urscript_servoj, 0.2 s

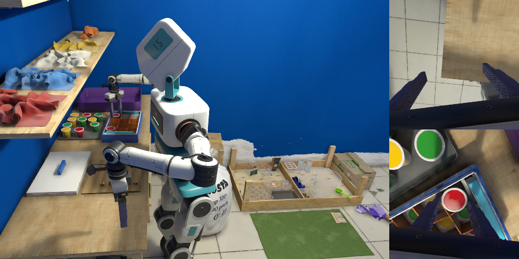R joints 97 105 -100 79 -91 87 30, 249 -693 66, 0 0 -100, -82 -57 0, 59. L joints 131 72 -124 117 -77 90 -139, 380 350 162, 0 0 -100, 0 -100 0, 128. Torso joints 389. Base. Camera 462 1201 956, -35 -81 -47, -93 37 5
servoj([1.6996, 1.8391, -1.7437, 1.3857, -1.5924, 1.5193, 0.5152]) # right
rq_move(137) # right
servoj([2.2829, 1.2642, -2.1574, 2.0403, -1.3480, 1.5696, -2.4258]) # left
rq_move(0) # left
set_torso([0.389])
set_base([0.000, 0.000, 0.0000])

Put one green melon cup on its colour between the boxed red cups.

servoj([1.7010, 1.8407, -1.7026, 1.3887, -1.6008, 1.5608, 0.5159]) # right
set_base([0.000, 0.000, 0.0002])
